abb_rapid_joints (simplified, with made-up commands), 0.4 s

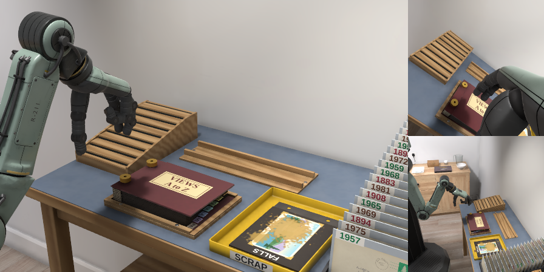R joints -38 6 147 5 -115 -3, 367 267 193, 0 0 -100, 71 71 0, 96, tips 19 -1 148, 31 114 150, 9 114 150, -13 48 80. Torso joints 625. Base. Camera 394 -822 666, 14 90 -41, 99 -17 -2
MoveAbsJ [-37.5,5.5,146.7,5.2,-115.3,-3.4], v10, fine, tool0;
g_MoveTo 96.4;
Set_thumb [19.2,-1.4,148.5];
Set_index [30.9,113.9,150.2];
Set_middle [8.6,114.2,149.7];
Set_ring [-13.4,48.3,79.6];
Set_torso [625.2];
Set_base [0.0,0.0,0.0];

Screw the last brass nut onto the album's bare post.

Stop;
